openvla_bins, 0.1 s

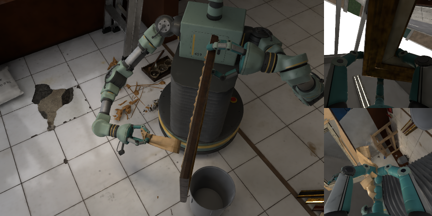R -57 139 1286, 96 20 -17, 25 -44 87, 0, tips 0 -9 134, 5 3 134, -5 4 134. L 147 -165 848, -96 -21 16, -15 94 29, 76, tips 0 51 146, 33 -23 146, -43 -16 146. Camera 1713, -1 -59 -81

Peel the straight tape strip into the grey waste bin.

128 128 128 128 128 128 44 128 128 128 128 128 128 128 128 128 128 128 128 128 128 128 109 128 128 128 128 128 128 128 128 128
